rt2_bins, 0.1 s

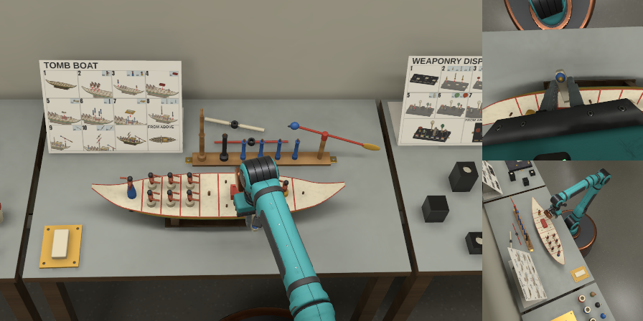R 308 20 131, 0 0 -100, -2 100 0, 20. Camera -588 331 1696, 57 -17 -81, -22 -97 5

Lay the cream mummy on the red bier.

0 137 128 134 128 128 95 255
